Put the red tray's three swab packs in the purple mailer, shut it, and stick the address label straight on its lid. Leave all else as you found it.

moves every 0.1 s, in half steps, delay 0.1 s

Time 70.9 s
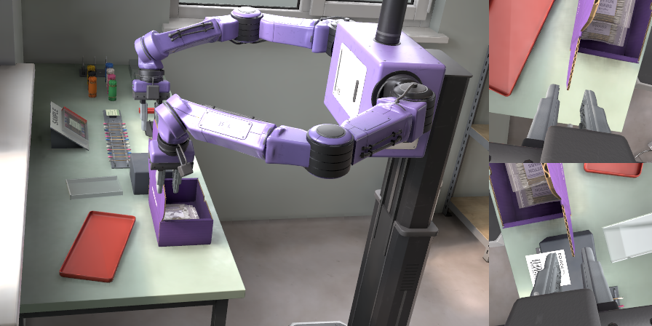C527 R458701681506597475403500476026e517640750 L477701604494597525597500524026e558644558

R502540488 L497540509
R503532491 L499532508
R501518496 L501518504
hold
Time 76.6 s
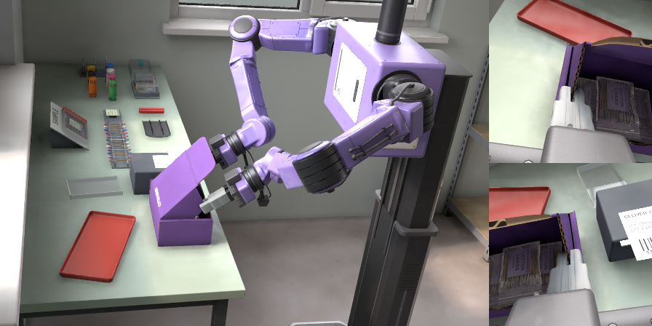C527 R487723672418554481478501598002e518647751 L498723625418554480475499597002e556655563

hold
hold
R500500500
R504498501
R518488504
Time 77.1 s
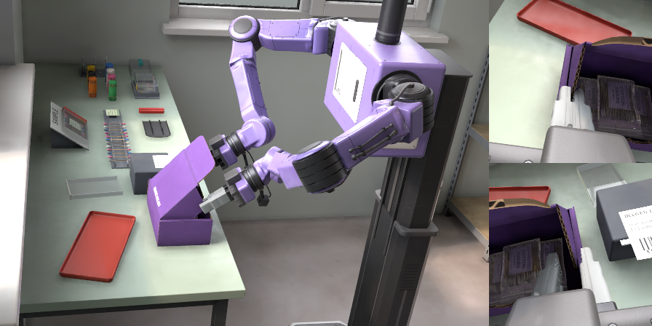C527 R487723672418554481478501598024e518647751 L498723625418554480475499597002e556655563

R533476508503498499500
R542466507511488498500
R542462502520480497500
R532464499525472496500
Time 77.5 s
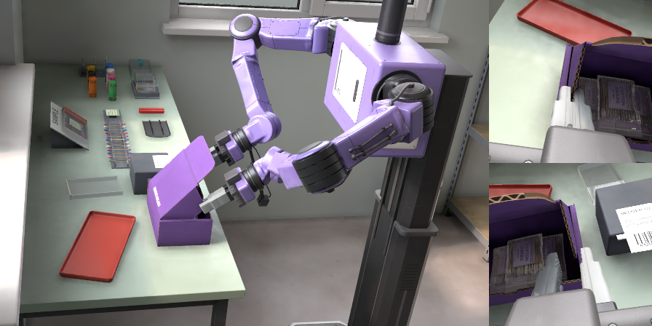C527 R493719673420556479473498596024e519644754 L498723625418554480475499597002e556655563

R525468494527470495503
R522470493529468496500
R522470493531468496500
R521470495532466494500
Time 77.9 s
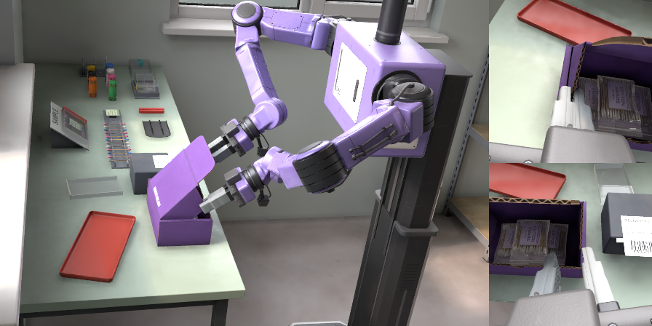C527 R498712672426562475455482587027e519633755 L498723625418554480475499597002e556655563

R521470495530466494500
R521470495530468494500
R521470495529468496503
R521470495529468496500
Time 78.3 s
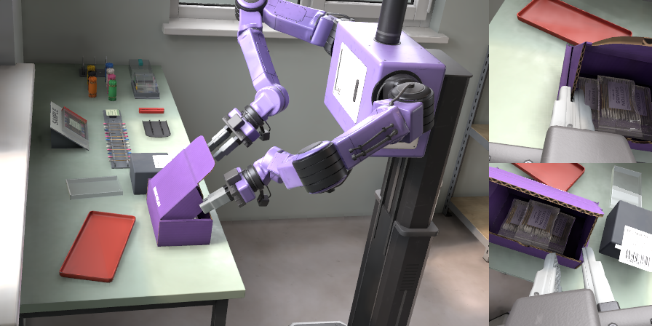C527 R502707671434570473437468571029e520622754 L498723625418554480475499597002e556655563

R519472494530468494500
R515472488532468494500
R510472482532468494500
R502472475529468496500
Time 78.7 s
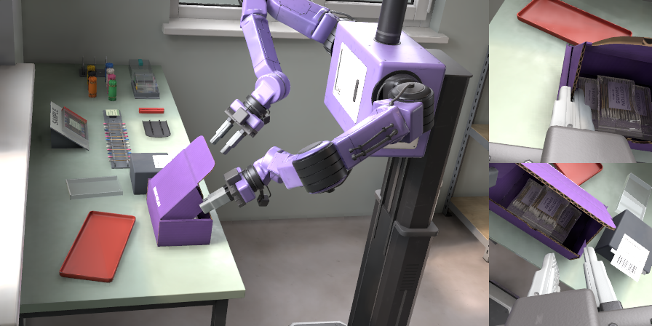C527 R505701669442578474423459548030e522612751 L498723625418554480475499597002e556655563

R496472469529468496503e508462471
R493472466529466496500
R493472466530466494500
R493470466530466494500
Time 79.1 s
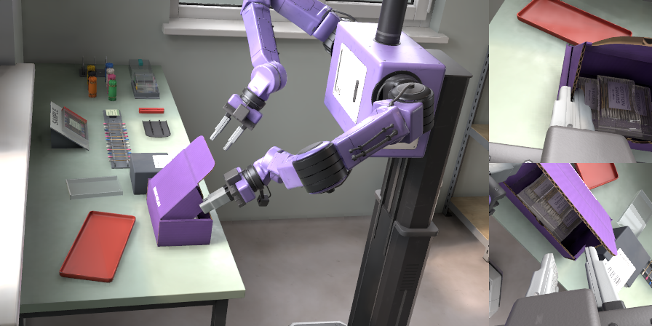C527 R505696664450584478414454522033e524605745 L498723625418554480475499597002e556655563

R493470466529468496500
R493472466531468496500
R491476467529468496500e497494461
R485498469525472494500
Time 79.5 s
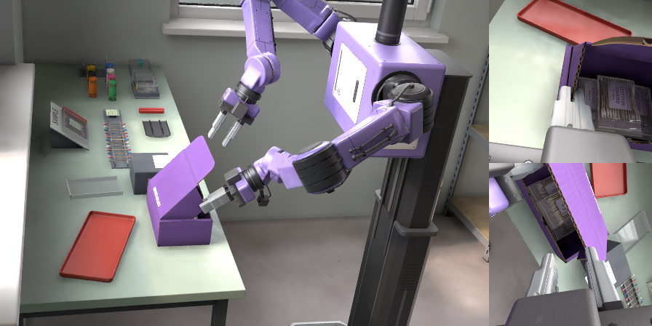C527 R503691657457589486410456495033e524601738 L498723625418554480475499597002e556655563

R479526476518478496494
R479550486511488500500
R489562494504494499497
R506562500e485532482
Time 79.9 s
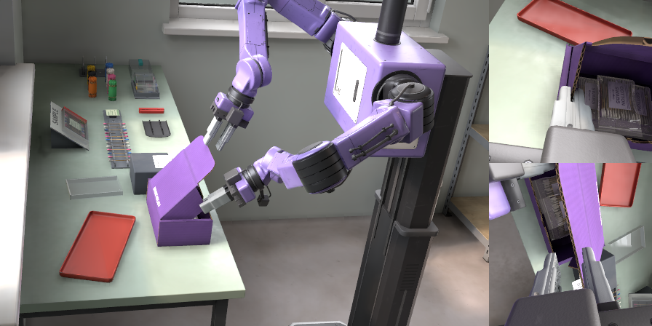C527 R500696653461591491411459479024e521605731 L498723625418554480475499597002e556655563

R520558505e488530487
R521556505e488530485
R513554505e489526488
R506536502500500500500e493520489
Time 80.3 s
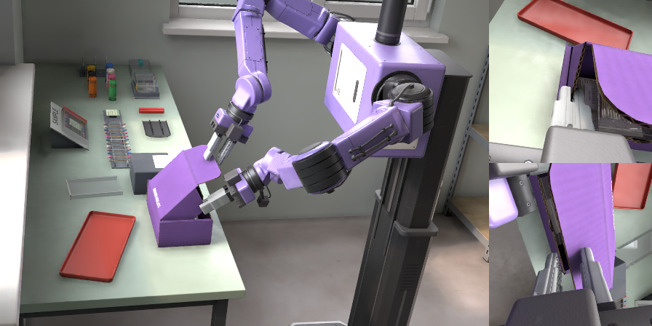C527 R502706654460591491411459478024e519610728 L498723625418554479475499597002e556655563

hold
R502498501
R501486503
R501478503
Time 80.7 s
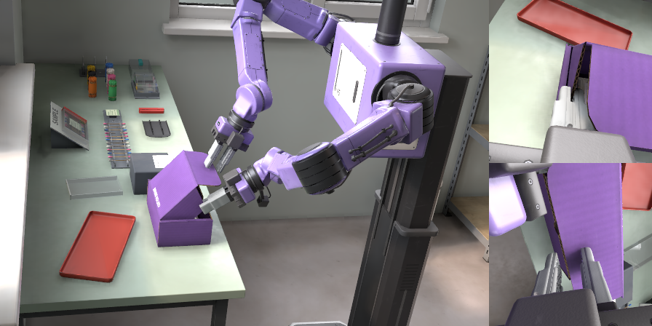C527 R502709654460591491412459478024e519611728 L498723625418554479475499597002e556655563

R501478503 L500498500501500498522
R500486500
hold
R500498500
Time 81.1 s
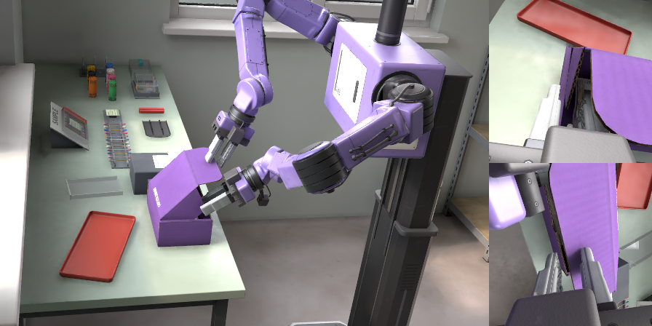C527 R502705654460591491411459478024e520609729 L498723625419554480475499597024e556655563

L504500501
L521496505
L541492504499502497500
L557488478501502492500
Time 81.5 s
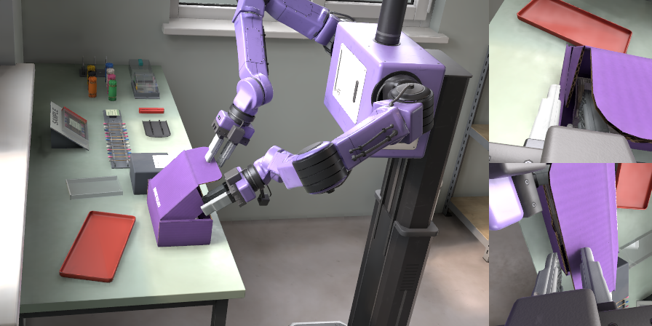C527 R502705654460591491411459478024e520609729 L500723626419555480475499597024e557655562

L558488444501502485500
L538488416504502478500
L514490407507500469500
R504506501 L481490423509500463500
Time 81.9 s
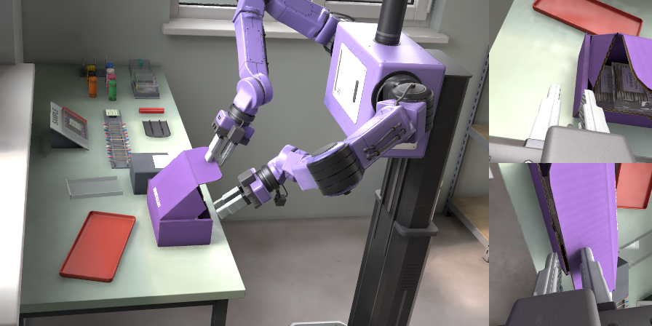C527 R502705654460591491411459478024e520609729 L509721615425563482477500597024e568646550

R508510503 L457490449510500459503
R509514503 L442490467511500457500
R509514503 L437488473511498457500
R506510502 L437488475511500457500e475466517
